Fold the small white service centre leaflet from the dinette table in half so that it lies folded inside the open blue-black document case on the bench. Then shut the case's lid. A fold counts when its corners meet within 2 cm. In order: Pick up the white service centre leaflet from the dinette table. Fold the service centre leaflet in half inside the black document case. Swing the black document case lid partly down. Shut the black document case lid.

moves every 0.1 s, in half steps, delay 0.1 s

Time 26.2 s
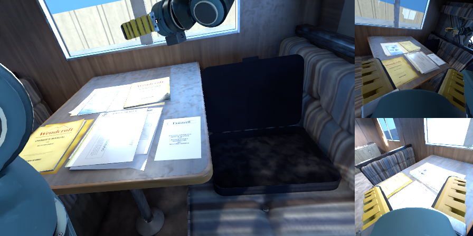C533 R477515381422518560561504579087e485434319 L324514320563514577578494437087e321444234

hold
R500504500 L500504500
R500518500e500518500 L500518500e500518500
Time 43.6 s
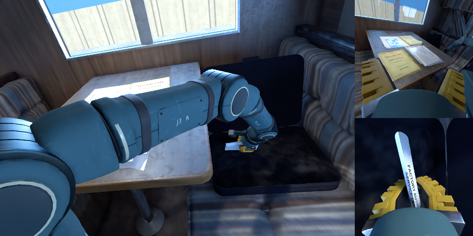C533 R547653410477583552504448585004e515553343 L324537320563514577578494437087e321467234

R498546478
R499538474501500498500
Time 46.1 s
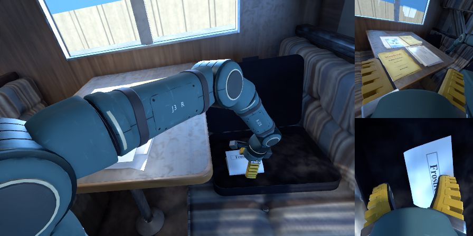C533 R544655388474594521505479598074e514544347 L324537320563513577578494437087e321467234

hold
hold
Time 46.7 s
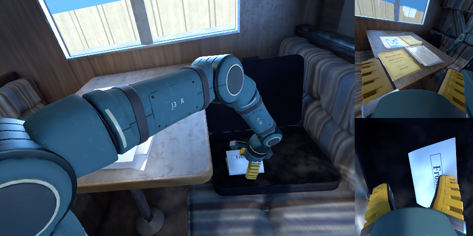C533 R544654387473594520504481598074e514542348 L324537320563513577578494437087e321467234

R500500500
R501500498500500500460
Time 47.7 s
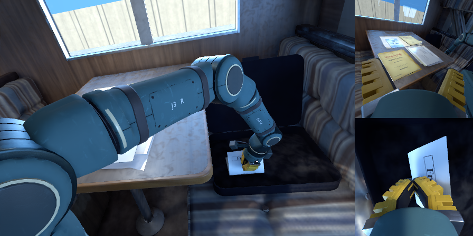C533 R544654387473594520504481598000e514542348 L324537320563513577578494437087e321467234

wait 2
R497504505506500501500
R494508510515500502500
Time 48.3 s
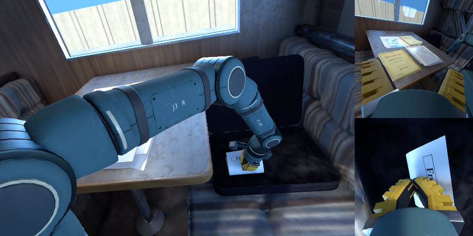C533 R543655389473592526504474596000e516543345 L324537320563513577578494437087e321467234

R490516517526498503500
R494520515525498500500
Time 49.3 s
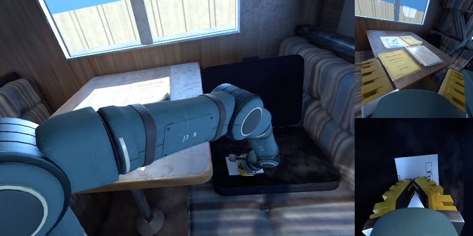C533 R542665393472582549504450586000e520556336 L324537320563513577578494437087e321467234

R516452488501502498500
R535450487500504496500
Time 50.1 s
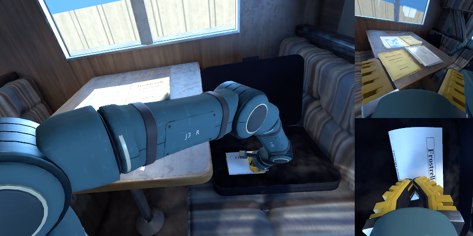C533 R553663393478584549504450587000e520558335 L324537320563514577578494437087e321467234

R500520500
R499508497
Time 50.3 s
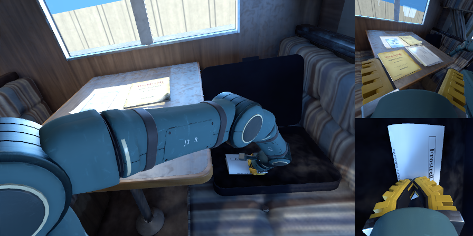C533 R553665393478584549504450587000e520560335 L324537320563514577578494437087e321467234

R498492495
R496472491
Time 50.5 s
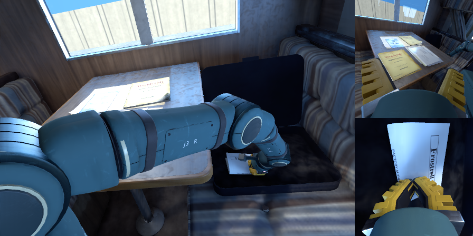C533 R553665393479584550504450587000e520559335 L324537320563513577578494437087e321467234

R483452490501498503500
R464448491501496507500
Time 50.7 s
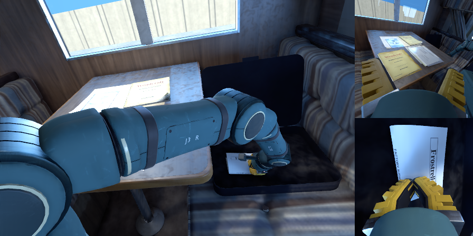C533 R552662392479584550504450587000e523552335 L324537320563514577578494437087e321467234

R437466497500494512500
R417488501501492514500
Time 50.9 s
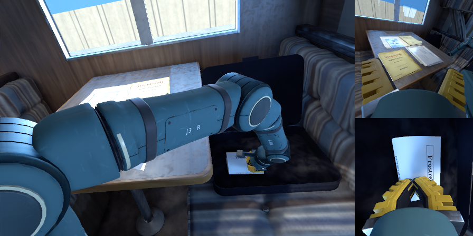C533 R549657391476584550504450586000e523548335 L324537320563513577578494437087e321467234

R412504506501492514500
R429512508500492512500
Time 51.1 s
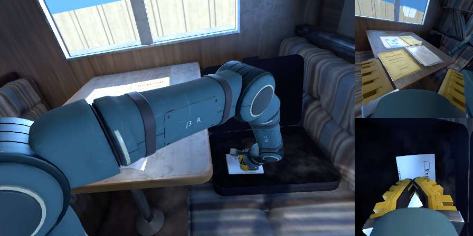C533 R538656391470582549505450586000e524543336 L324537320563513577578494437087e321467234

R455530511
R481544513
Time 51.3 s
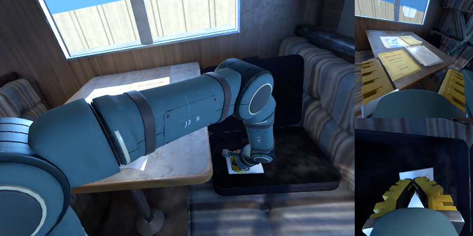C533 R531658392465580548504450586000e522546337 L324537320563513577578494437087e321467234

R498544508
R503532504
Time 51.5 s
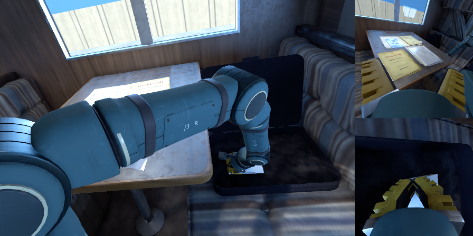C533 R530663394465580548504450586000e521551338 L324537320563514577578494437087e321467234

R502520501
R500508500
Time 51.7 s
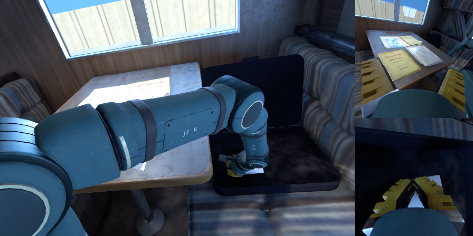C533 R530665394465580548504450586000e520553338 L324537320563513577578494437087e321467234

R498492499499500502500
R500472500499500502510
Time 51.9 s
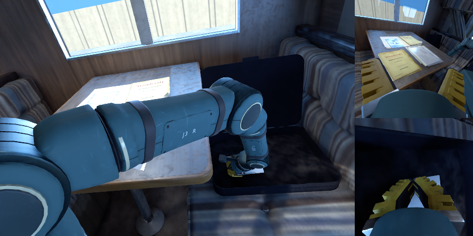C533 R530665394465580548504450586000e520552338 L324537320563513577578494437087e321467234

R503446502500500500507
R510430506502502497524
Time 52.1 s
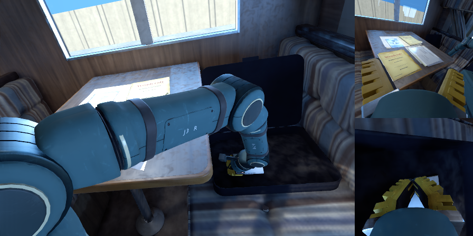C533 R530661394465580548504450587000e521546338 L324537320563514577578494437087e321467234

R527428513499504493500
R543430522499506490529
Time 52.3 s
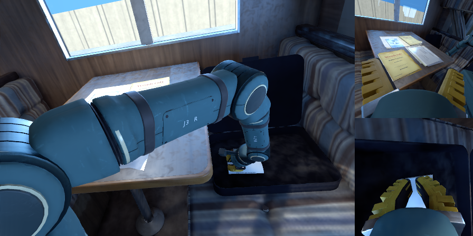C533 R532653395467581549504450586008e522539338 L324537320563513577578494437087e321467234

R547436526500506488500
R543448522500506488522
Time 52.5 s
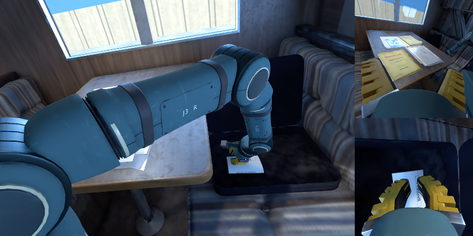C533 R537646397471582549504450586039e522533339 L324537320563513577578494437087e321467234

R536458518499506490500
R523472513499504493500
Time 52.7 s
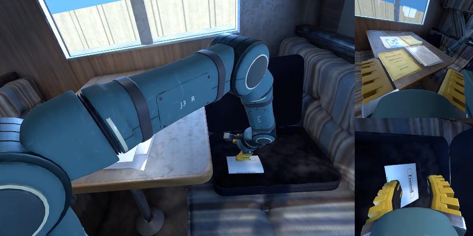C533 R541641399476583550504450586051e521530340 L324537320563513577578494437087e321467234

R512484507
hold
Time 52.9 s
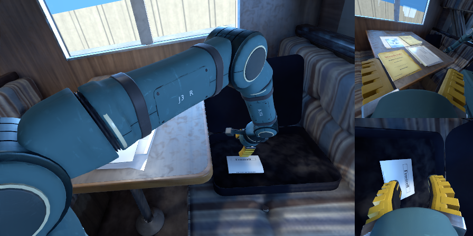C533 R543638401478584550504450587051e521529340 L324537320563513577578494437087e321467234

hold
hold
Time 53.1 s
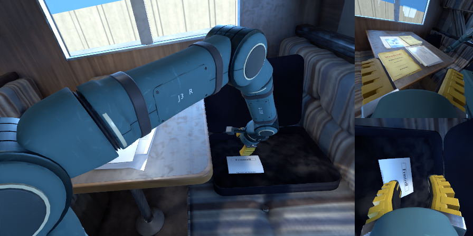C533 R544638401478584550504450586051e521528340 L324537320563513577578494437087e321467234

R501484510499502497500
R504464521499504493500
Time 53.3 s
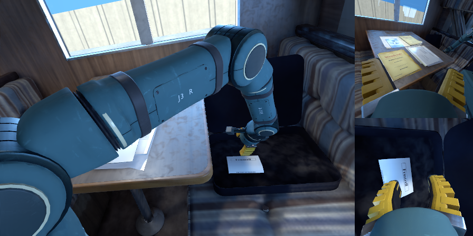C533 R544637401479584550504450587051e521527340 L324537320563514577578494437087e321467234

R507440532501508487500
R507428536500510484500
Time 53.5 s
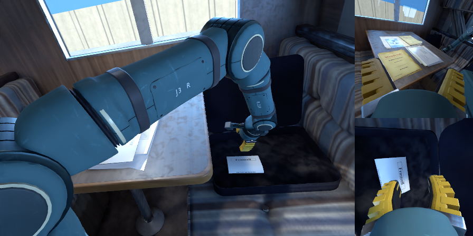C533 R544633403482585550504450586051e520525341 L324537320563513577578494437087e321467234

R507416545498510483500
R507416545498510483500
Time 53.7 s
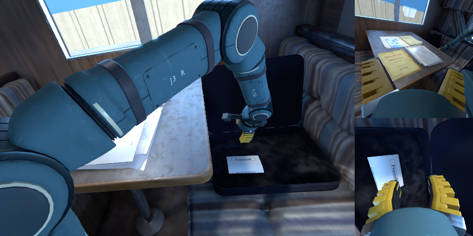C533 R545622409491586550504450586051e516514344 L324537320563513577578494437087e321467234

R507412550499510481500
R506416547499512481500
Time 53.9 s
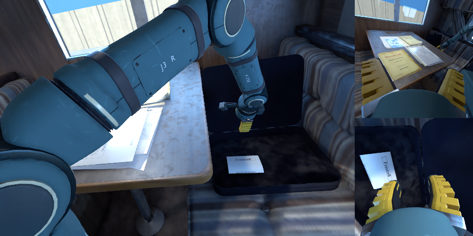C533 R546613414499586550504450586051e511507346 L324537320563513577578494437087e321467234

R495420557504512481500
R484426565505510482500
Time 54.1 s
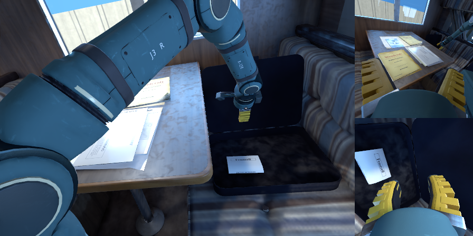C533 R546604420507586551505449586051e505502349 L324537320563513577578494437087e321467234

R474438570508510486500
R466444577512508486500
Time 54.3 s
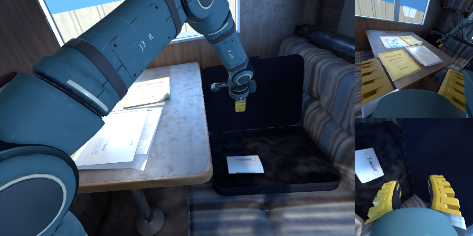C533 R543597427514584553505446584051e500499352 L324537320563514577578494437087e321467234

R461450577514508487500
R461452577516508488500
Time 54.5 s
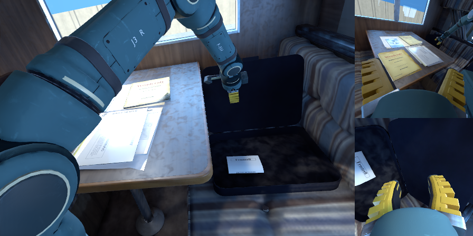C533 R540593433518581556504443582051e497498353 L324537320563514577578494437087e321467234

R458450579516508488500
R461452574513510489500
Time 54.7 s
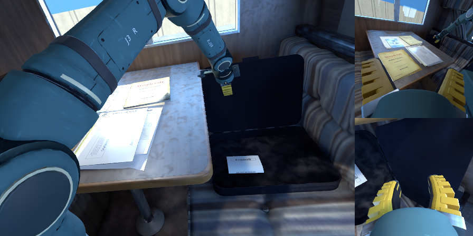C533 R536588442523577560504438578051e492497355 L324537320563514577578494437087e321467234

R462454572513508489500
R466460566512506491500
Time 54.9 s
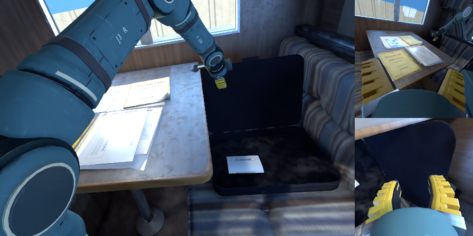C533 R531581452529572563504433574051e482497361 L324537320563514577578494437087e321467234

R476468551509506491500
R482476536506504494500
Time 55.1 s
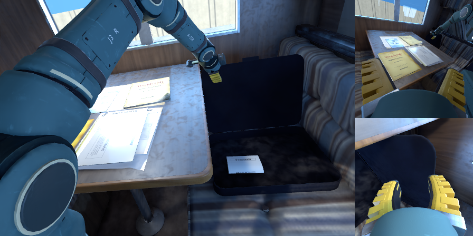C533 R529578456531569565504431572051e479498362 L324537320563514577578494437087e321467234

R490488517
R497496505501502498500
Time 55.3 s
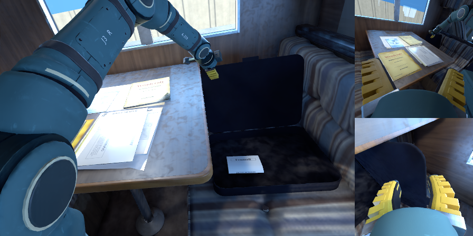C533 R527576460533568565503430571051e474500365 L324537320563514577578494437087e321467234

hold
hold
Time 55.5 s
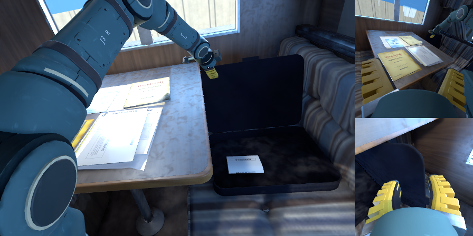C533 R527576460534567565504429571051e472500365 L324537320563514577578494437087e321467234

R506510515
R512520532
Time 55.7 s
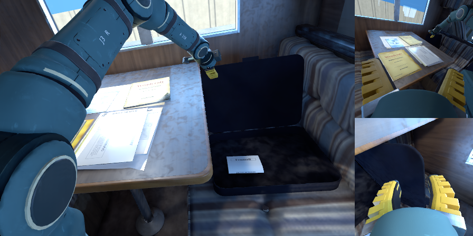C533 R527576461534567565504429571051e472502366 L324537319563513577578494437087e321467234

R511526541
R511524541
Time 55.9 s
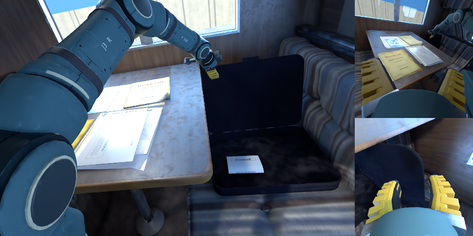C533 R528579464534568565504430571051e472506368 L324537320563514577578494437087e321467234

R512522532
R509520521
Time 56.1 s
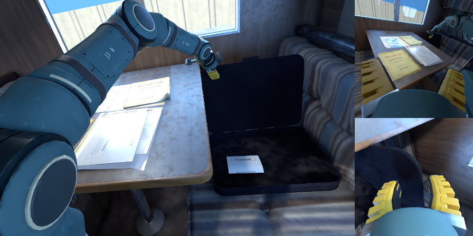C533 R530582469534568565504430571051e471517371 L324537320563514577578494437087e321467234

R505512498
R501504478500498500500
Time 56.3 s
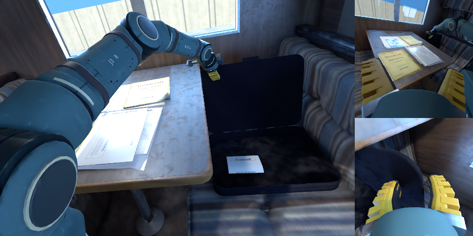C533 R530584469534568565504430571051e472519371 L324537320563514577578494437087e321467234

R499496465496496503500
R498496458493496505496
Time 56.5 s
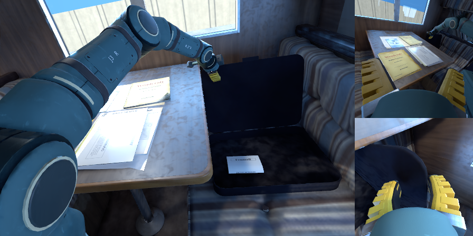C533 R530583466533568565503430572051e473514369 L324537320563513577578494437087e321467234

R502496448488494509500
R505498438486492513500
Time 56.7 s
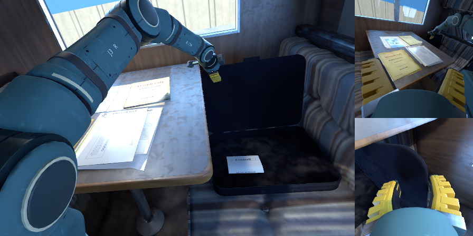C533 R530582462531570564503432573052e474511368 L324537320563513577578494437087e321467234

R518502427486488517500
R529508420487484520491
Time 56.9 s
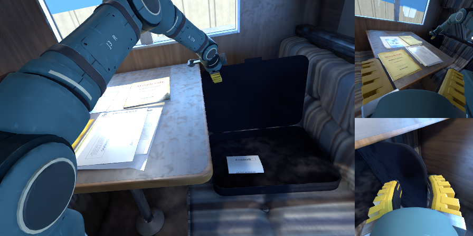C533 R531581454523576561504436577049e480501363 L323537320563513577578494437087e321467234

R540512412489484524500
R543514407491484525495e566476457
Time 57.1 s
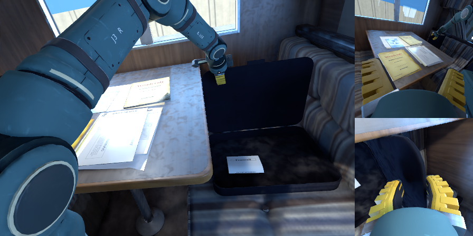C533 R533582447516578560503439579042e483498361 L324537320563513577578494437087e321467234

R545514408495482525500e560486458
R545516411496484523500e559494460
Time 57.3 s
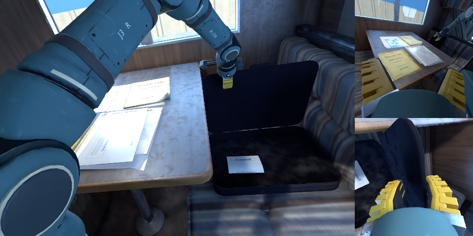C533 R538583437505581559504441581039e490495356 L324537320563513577578494437087e321467234

R548522410500490516500e553494459
R547526407503496506497
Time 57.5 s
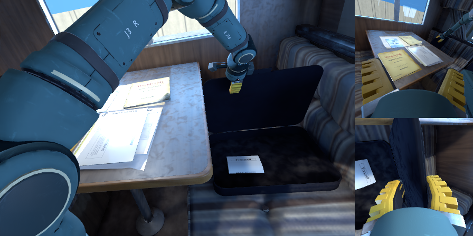C533 R543584428496581558504442582039e496494352 L324537320563513577578494437087e321466234

R546532409503498502500
R547534412504500500500
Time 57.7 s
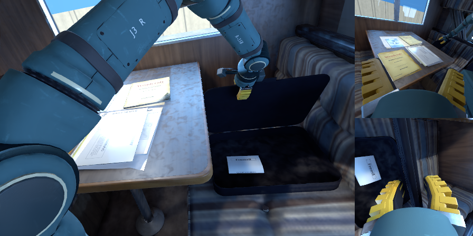C533 R547587418494580559504441580038e501494347 L324537320563513577578494437087e321467234

R545542415506500501500
R542550418507500499500
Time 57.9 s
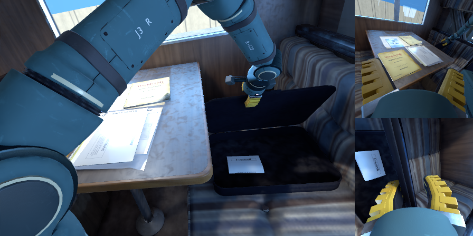C533 R552591409494579561504439579038e506493343 L324537320563513577578494437087e321467234

R540554421507500499500
R539558423507500499500
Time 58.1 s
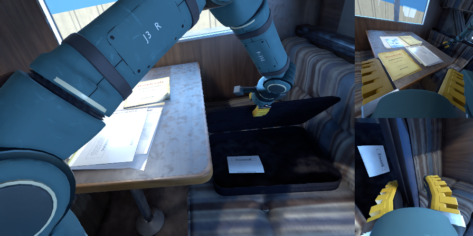C533 R558598399495577563504437577038e513497338 L324537320563513577578494437087e321467234

R535564426509502496500
R530570434512504495500
